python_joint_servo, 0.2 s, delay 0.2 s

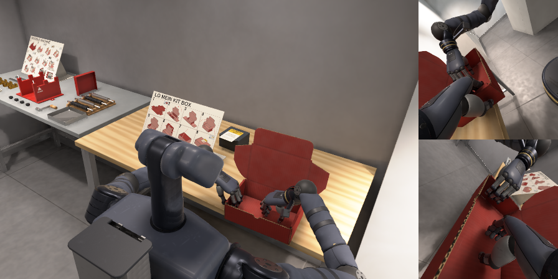R joints 56 31 -53 92 77 -71 -42, 567 -73 819, 19 0 -98, 9 100 2, 40, tips 15 19 124, 21 74 125, 4 74 125, -12 75 121, -27 77 110. L joints 54 37 -49 97 89 -78 -42, 507 96 835, 1 -6 -100, -2 100 -6, 3, tips 18 -50 122, 21 -69 124, 4 -68 124, -12 -70 121, -27 -87 110. Torso joints 581. Base. Camera -378 -363 1696, 74 46 -50, 54 -84 2
right.servo_j([0.983, 0.549, -0.922, 1.598, 1.348, -1.234, -0.737])
right.gripper.move(0.040)
right.move_thumb(0.015, 0.019, 0.124)
right.move_index(0.021, 0.074, 0.125)
right.move_middle(0.004, 0.074, 0.125)
right.move_ring(-0.012, 0.075, 0.121)
right.move_little(-0.027, 0.077, 0.110)
left.servo_j([0.938, 0.638, -0.850, 1.694, 1.559, -1.366, -0.734])
left.gripper.move(0.003)
left.move_thumb(0.018, -0.050, 0.122)
left.move_index(0.021, -0.069, 0.124)
left.move_middle(0.004, -0.068, 0.124)
left.move_ring(-0.012, -0.070, 0.121)
left.move_little(-0.027, -0.087, 0.110)
torso.move(0.581)
base.move(0.000, 0.000, 0.000)

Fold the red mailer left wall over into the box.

right.servo_j([0.978, 0.543, -0.934, 1.581, 1.345, -1.239, -0.746])
right.gripper.move(0.064)
right.move_thumb(0.016, 0.005, 0.124)
right.move_index(0.024, 0.096, 0.124)
right.move_middle(0.004, 0.087, 0.125)
right.move_ring(-0.012, 0.087, 0.122)
right.move_little(-0.027, 0.089, 0.110)
left.servo_j([0.937, 0.633, -0.856, 1.676, 1.558, -1.368, -0.744])
left.gripper.move(0.001)
left.move_thumb(0.021, -0.082, 0.101)
left.move_index(0.020, -0.060, 0.121)
left.move_middle(0.004, -0.059, 0.121)
left.move_ring(-0.012, -0.072, 0.121)
torso.move(0.580)
base.move(0.000, 0.000, -0.001)
